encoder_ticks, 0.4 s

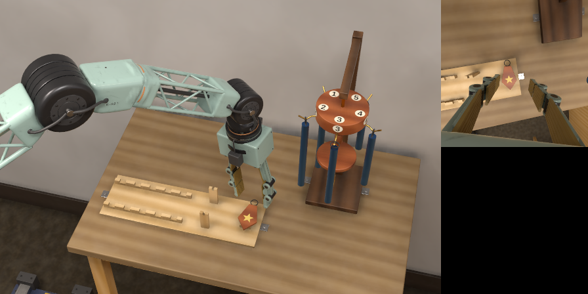R joints 45 66 58 -5 52 -25, 751 -761 849, -1 -10 -100, -29 -95 10, 78. Torso joints 166. Camera -459 -1065 2414, 64 21 -74, 27 -96 -3
2562,2802,2710,1985,2639,1764,78,166

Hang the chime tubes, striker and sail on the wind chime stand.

2554,2876,2566,1978,2809,1627,78,166
